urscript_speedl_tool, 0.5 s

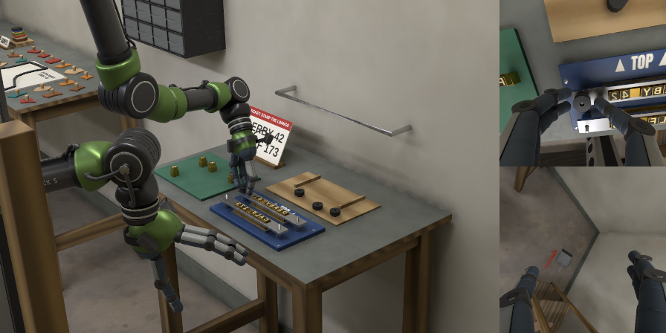R -98 659 1034, 67 74 -8, 74 -67 -9, 126, tips 0 -75 146, 12 74 147, -12 74 147. L -48 841 1761, -1 100 1, 40 1 -92, 33, tips 0 25 146, 12 -24 147, -12 -24 147. Base. Camera 888, -2 41 91, 100 4 0

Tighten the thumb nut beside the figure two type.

speedl(in_tool([-0.001, -0.001, -0.001, 0.00, 0.00, 0.00]), a=5) # right
rq_move(0) # right
set_thumb([0.000, 0.000, 0.000]) # right
set_index([0.000, 0.000, 0.000]) # right
set_middle([0.000, 0.000, 0.000]) # right
speedl(in_tool([-0.003, 0.000, 0.000, 0.00, -0.01, -2.09]), a=5) # left
rq_move(203) # left
set_thumb([0.000, -0.011, 0.002]) # left
set_index([0.000, 0.009, 0.000]) # left
set_middle([0.000, 0.012, 0.000]) # left
set_base([0.000, 0.000, 0.000])
